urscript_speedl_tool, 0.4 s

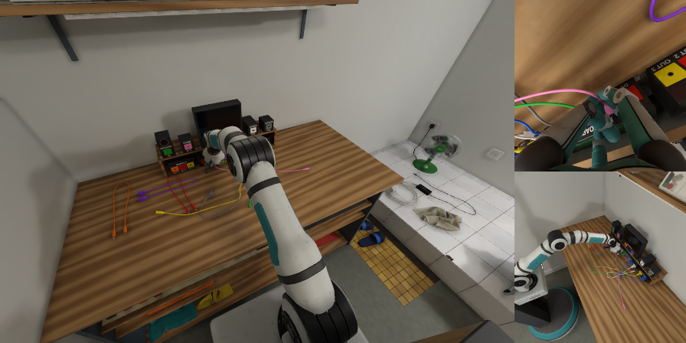R -231 696 811, -20 89 41, -39 -45 80, 23, tips 0 28 100, 9 -3 147, 11 11 148, -11 11 148, -9 -3 147. Base. Camera 735, 0 68 73, 100 0 0

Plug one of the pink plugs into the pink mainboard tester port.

speedl(in_tool([0.000, 0.008, 0.005, 0.00, 0.00, 0.00]), a=5)
rq_move(243)
set_thumb([0.000, 0.000, 0.000])
set_index([0.000, 0.000, 0.000])
set_middle([0.000, 0.000, 0.000])
set_ring([0.000, 0.000, 0.000])
set_little([0.000, 0.000, 0.000])
set_base([0.000, 0.000, 0.000])
